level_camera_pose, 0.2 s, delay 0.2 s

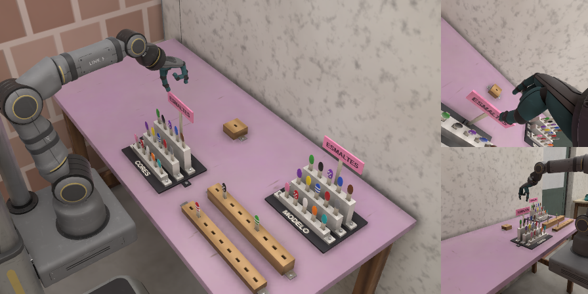R -125 783 1179, 10 99 6, 84 -11 53, 30, tips 12 11 105, 13 69 106, 5 37 60. Base. Camera 1046, 0 66 75, 100 0 0
R469696545510599506584489553030t500500500i500500500m500500500 B500500500

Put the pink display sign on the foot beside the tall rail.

R469694544510599506584489553040t500493500i500507500m501500502
